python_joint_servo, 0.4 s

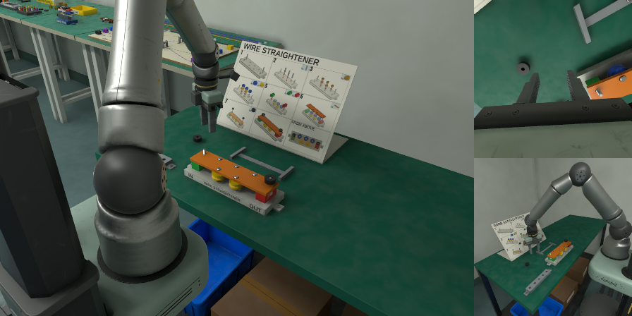R joints -41 36 -15 101 12 44 42, 496 259 93, 0 0 -100, -37 -93 0, 45. Torso joints 483. Base. Camera -244 -451 627, 66 53 -54, 63 -77 1
arm.servo_j([-0.710, 0.630, -0.254, 1.770, 0.209, 0.768, 0.731])
arm.gripper.move(0.045)
torso.move(0.483)
base.move(0.000, 0.000, 0.000)

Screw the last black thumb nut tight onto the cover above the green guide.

arm.servo_j([-0.646, 0.753, -0.076, 1.588, 0.070, 0.807, 0.258])
